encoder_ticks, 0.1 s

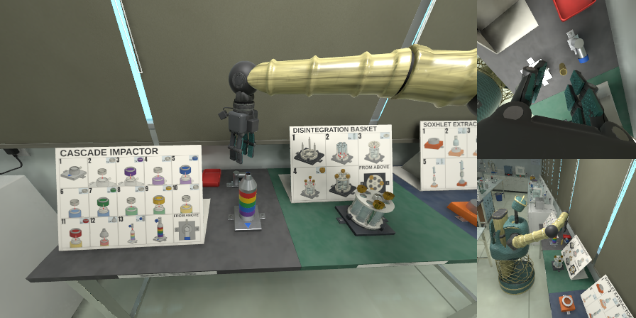R joints 128 23 78 102 -55 -86 19, 621 66 208, 1 2 -100, 82 -57 -1, 46. Torso joints 398. Base. Camera 140 12 471, 85 12 -51, 14 -99 0
3507,2311,2933,3214,1420,1073,2268,46,398,0,0,2048

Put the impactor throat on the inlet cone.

3477,2301,2938,3187,1396,1076,2150,46,398,0,0,2048
